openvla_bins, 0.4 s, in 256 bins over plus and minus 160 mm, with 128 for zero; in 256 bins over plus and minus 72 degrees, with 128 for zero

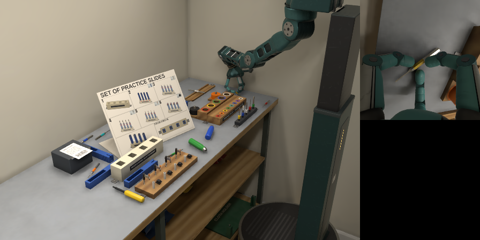R 329 -154 2273, 12 99 8, -71 15 -69, 22, tips 0 -20 137, 16 9 136, -16 10 136. Base. Camera 922, -2 -89 -46

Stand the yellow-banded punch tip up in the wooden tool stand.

128 129 129 128 128 128 38 128 128 128 128 128 128 128 128 128 128 128 128
